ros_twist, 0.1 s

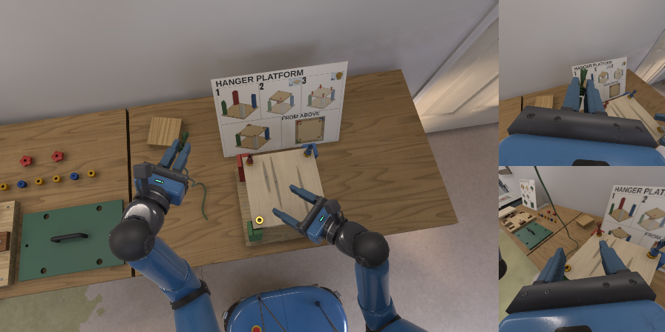R 475 13 1144, 67 64 -38, 69 -72 0, 64. L 599 237 1285, 86 -41 -31, -46 -89 -8, 15. Base. Camera 306 130 1940, 33 -5 -94, -16 -99 -1

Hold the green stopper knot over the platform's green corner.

right_twist: {linear: {x: 0.000, y: 0.000, z: 0.000}, angular: {x: 0.00, y: 0.00, z: 0.00}}
right_gripper: {position: 0.064}
left_twist: {linear: {x: 0.000, y: 0.000, z: 0.000}, angular: {x: 0.00, y: 0.00, z: 0.00}}
left_gripper: {position: 0.011}
cmd_vel: {linear: {x: -0.210, y: -0.007}, angular: {z: 0.01}}
